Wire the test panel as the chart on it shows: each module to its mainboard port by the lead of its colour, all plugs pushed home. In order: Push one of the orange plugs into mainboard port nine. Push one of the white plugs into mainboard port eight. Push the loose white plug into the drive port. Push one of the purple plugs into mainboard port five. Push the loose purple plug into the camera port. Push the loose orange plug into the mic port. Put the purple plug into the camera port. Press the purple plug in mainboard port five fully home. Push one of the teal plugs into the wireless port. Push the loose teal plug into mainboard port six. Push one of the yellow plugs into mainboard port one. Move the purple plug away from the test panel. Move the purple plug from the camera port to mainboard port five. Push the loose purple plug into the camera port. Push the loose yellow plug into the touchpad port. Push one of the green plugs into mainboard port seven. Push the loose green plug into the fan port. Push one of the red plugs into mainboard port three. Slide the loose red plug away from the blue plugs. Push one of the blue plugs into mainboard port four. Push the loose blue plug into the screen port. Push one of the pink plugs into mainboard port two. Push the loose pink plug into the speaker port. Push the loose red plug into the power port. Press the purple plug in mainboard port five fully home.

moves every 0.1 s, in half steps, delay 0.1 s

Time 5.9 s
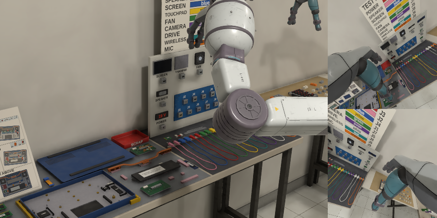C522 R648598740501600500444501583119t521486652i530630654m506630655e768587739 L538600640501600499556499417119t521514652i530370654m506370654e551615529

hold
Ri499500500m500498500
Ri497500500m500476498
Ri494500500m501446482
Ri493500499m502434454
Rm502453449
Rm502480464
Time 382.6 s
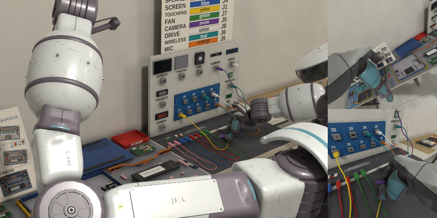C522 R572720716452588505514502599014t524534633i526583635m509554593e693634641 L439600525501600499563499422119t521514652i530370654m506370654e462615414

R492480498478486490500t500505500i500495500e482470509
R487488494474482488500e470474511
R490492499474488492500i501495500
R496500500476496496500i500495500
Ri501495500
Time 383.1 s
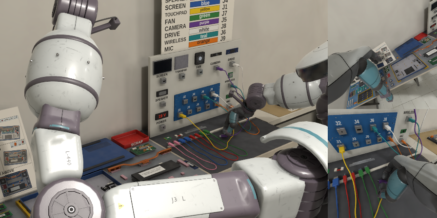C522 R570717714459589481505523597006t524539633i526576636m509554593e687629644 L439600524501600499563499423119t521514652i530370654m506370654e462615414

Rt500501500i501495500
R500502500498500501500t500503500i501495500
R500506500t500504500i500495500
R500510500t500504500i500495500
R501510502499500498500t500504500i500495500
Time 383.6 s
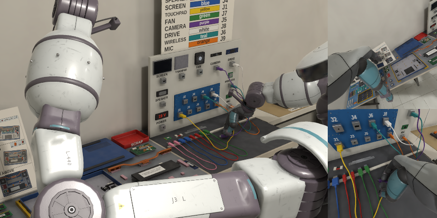C522 R570718714459589479505526597000t524543633i527567635m509554593e687629644 L439600524501600499563499422119t521514652i530370654m506370654e462615414

R499508503497500499500t500504500
R498508504496500500500t500504500i500500501
R500508504493500500500t500504500
R500508504t500505500
R500508504513500499500t501502499i500499500
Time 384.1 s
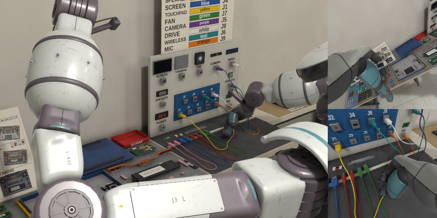C522 R570718715459588475505529596000t524547634i528564634m509554593e685630644 L439600524501600499563499422119t521514652i530370654m506370654e462615414

R500510504531500500500t501503497i500497499m500500496
R501510502536500502500t501504497i501496499
R501510502536500502500m500500496
R501508502535500500500m500500496e517512494
R500506500532500502500t501506498i500498499m500500496e511516495
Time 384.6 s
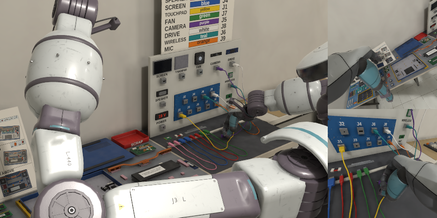C522 R570719717459591500504502600000t524545633i529562634m509555588e689631643 L440600524501600499563499422119t521514652i530370654m506370654e462615414

R499506498530500503500m500500496
R500504500529500501500m500500496
R500504500517500501500m500500496
R498504504m500500496
R500504507503500501500m500501497
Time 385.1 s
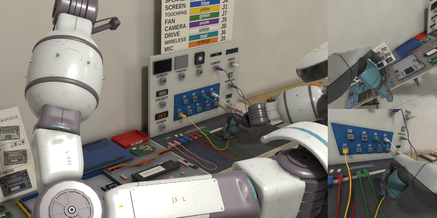C522 R570719717458588520504480598000t524547633i528562634m509555581e692636642 L440600524501600499563499422119t521514652i530370654m506370654e462615414

R500504507m500501498
R500504507501500506500
R501506509501498513500
R501506509502498511500
R501504509
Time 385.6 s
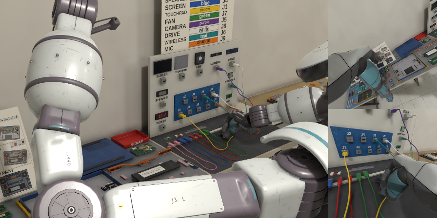C522 R569719719453586520504479598000t524547633i528562634m509556579e693637641 L439600524501600499563499422119t521514652i530370654m506370654e462615414

R501506506497500507500
R501506502494498513500
R502506499492498510500e506496499
R502506499492500502500
R500506500496500500500i500499500
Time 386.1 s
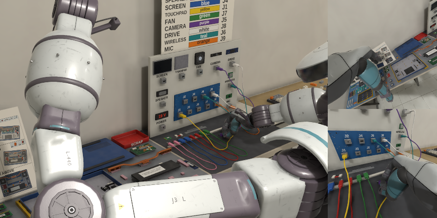C522 R569719719447583516505484599000t524547633i528562634m509556579e694637641 L440600524501600499563499422119t521514652i530370654m506370654e462615414

hold
hold
hold
R499498498t501508496i501495498m500500501
R501488495t502512494i502491495
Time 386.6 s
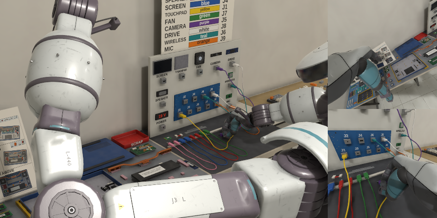C522 R569719719447583515505485599000t524547633i528563634m509556579e694637641 L439600524501600499563499422119t521514652i530370654m506370654e462615414

R505476485500506500500t502513493i502489494
R509464476498512501500t502511494i502491495m500501498
R513450471498514501500t501506497i501496498m500501497
R518440475497518502500t500501499i500501500m500501497e524476493
R519430481497520502500t500499500i500502501m500500499e522470494
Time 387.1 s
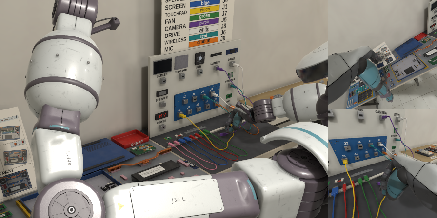C522 R572707714448583520516486598000t524548633i528563634m509557577e700633639 L439600524501600499563499422119t521514652i530370654m506370654e462615414

R523422488497522502500i500502500m500499502e517470494
R525414499497524502500t501497500i500505501m500498505
R524410509497524502500t501492500i499511501m500498510
R523408519497526502500t500490500i498514501m500499513
R522406529497528502500m500499509e493470504
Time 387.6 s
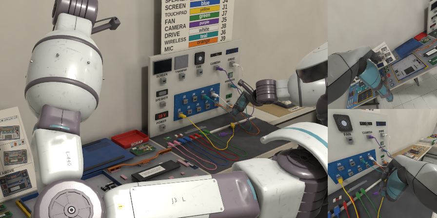C522 R579684715451582530538489592004t524540633i527575636m509554587e703627638 L440600524501600499563499422119t521514652i530370654m506370654e462615414

R519408542497528502500m500500506e482466509
R513410553497528502500e466468514
R506416564497528502500
R499426571497528502500i500499499
R491444578497528502500t501501500
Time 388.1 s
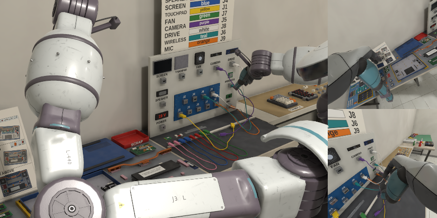C522 R582663728457582538558493581010t524537633i526580636m509554593e697620640 L440600524501600499563499423119t521514652i530370654m506370654e462614414

R481452584497528502500i500499500e415476526
R473470582497526502500e405478525
R467480576499524503500e403486521
R464492568501522502500
R465502561500520500500
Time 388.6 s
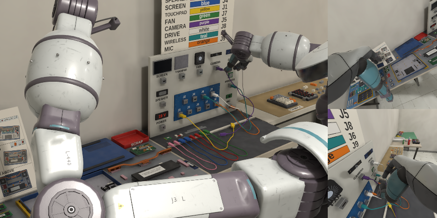C522 R576654750464582544576498566008t525538633i526579635m509554593e675615646 L439600525501600499563499422119t521514652i530370654m506370654e462615414

R466508551500518500500
R470512539501514502500
R482508520501508502500
R494502506
hold
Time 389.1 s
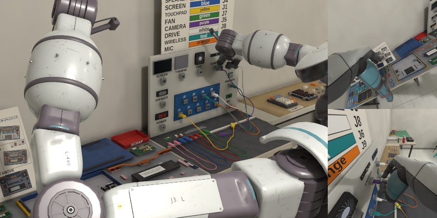C522 R569656760469583547583499556008t525538633i526579635m509554593e655617648 L439600525501600499563499422119t521514652i530370654m506370654e462615414

hold
R489504516502500499500i500499500
R480510529t500501500i500498499m500500499e461502501
R481518523t500500501i500499500m499500500e467502499 Le502496499
R493520511
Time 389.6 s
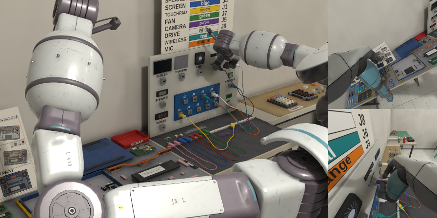C522 R567657763469582547583499556007t525538633i526578635m509554593e650617648 L439601525501600499563499422119t521514652i530370654m506370654e462616415

R498508504i500501500
R504510500
Rt500500499
hold
Rt500502499i500499500
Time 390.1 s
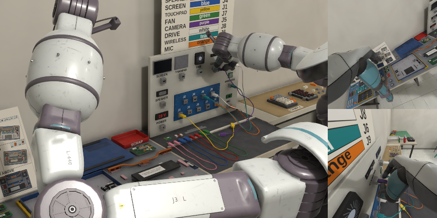C522 R566659764469582548583498556008t525538633i526578635m508554593e648618648 L439600524501600499563499422119t521514652i530370654m506370654e462615414

Rt499505500i500495500
hold
Ri501495500
Rt500498500i500495500
Ri500495500
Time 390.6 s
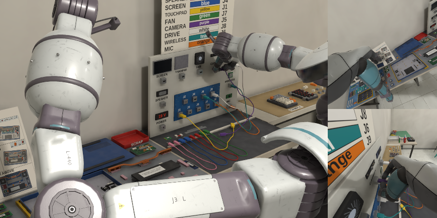C522 R566659764469582548583498556001t524542633i527573635m508554593e648618648 L439600524501600499563499422119t521514652i530370654m506370654e462615414

Rt501504498i501496498m501500499
Rt502511496i502492495m501500496
Rt502515494i502489493
Ri502488493m500500496
Rm500500496
